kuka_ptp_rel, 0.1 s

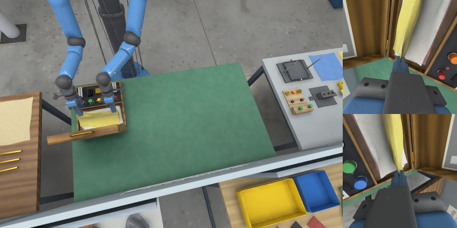R joints 9 7 100 5 -79 -99, 577 -277 109, 47 1 -88, 88 1 47, 3. L joints -36 23 75 -17 -76 -52, 586 -79 99, 47 0 -88, -88 -1 -47, 3. Torso joints 801. Base. Camera 1038 120 1166, -32 13 -94, 20 98 7

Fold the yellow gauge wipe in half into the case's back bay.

R: PTP_REL {A1 0.06, A2 -0.11, A3 -0.58, A4 0.04, A5 0.68, A6 -0.12}
R: GRIP(5.6)
L: PTP_REL {A1 -0.07, A2 -0.25, A3 -0.04, A4 -0.05, A5 0.25, A6 0.16}
L: GRIP(5.7)
